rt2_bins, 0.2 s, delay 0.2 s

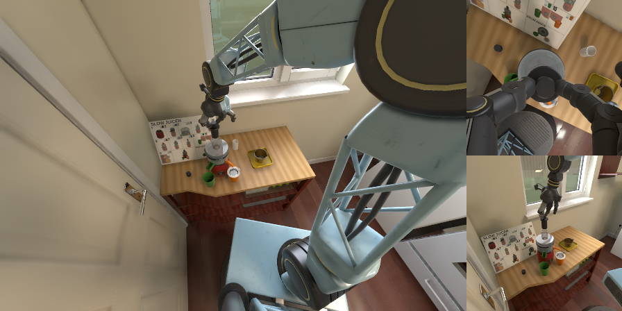R 549 404 424, 24 22 -94, 72 -70 2, 21, tips 0 -22 175, 30 94 176, 0 22 177, -30 94 176. Camera 12 217 919, 59 10 -80, 17 -99 0

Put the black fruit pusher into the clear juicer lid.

0 128 128 128 128 128 128 244 128 128 128 128 128 128 128 128 128 128 128 128
